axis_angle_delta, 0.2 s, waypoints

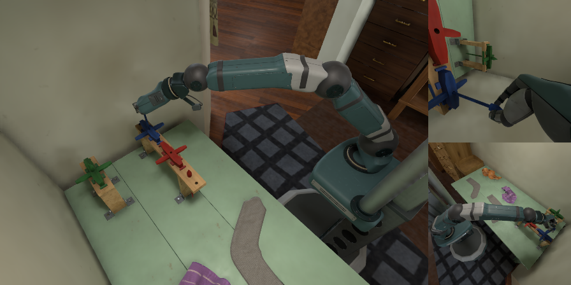R 582 602 313, 80 11 -59, -13 99 0, 5, tips 15 31 124, 16 57 126, 6 45 63. Base. Camera -32 755 854, 50 -37 -78, -59 -81 0

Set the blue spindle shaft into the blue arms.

position: -0.1 0.0 -7.1; rotation: 0.08 -0.65 0.76 1.6; gripper: 0.0; thumb: 0.1 1.1 -0.3; index: 0.2 -1.1 -0.4; middle: 0.0 0.0 0.0
base: 0.0 0.0 -0.1
